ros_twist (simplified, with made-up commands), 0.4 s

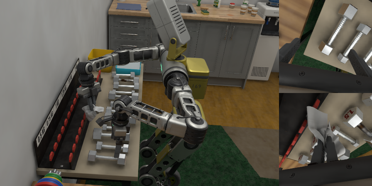R 452 150 130, -18 16 -97, -66 -75 0, 6. L 313 419 128, 13 3 -99, 20 -98 0, 110. Base. Camera 235 1331 942, -1 -86 -52, -100 -2 5

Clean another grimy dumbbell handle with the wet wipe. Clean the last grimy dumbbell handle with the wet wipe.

right_twist: {linear: {x: -0.001, y: 0.003, z: 0.000}, angular: {x: 0.00, y: 0.00, z: 0.00}}
right_gripper: {position: 0.007}
left_twist: {linear: {x: -0.002, y: 0.003, z: 0.000}, angular: {x: 0.00, y: 0.00, z: 0.00}}
left_gripper: {position: 0.110}
cmd_vel: {linear: {x: 0.000, y: 0.000}, angular: {z: -0.023}}
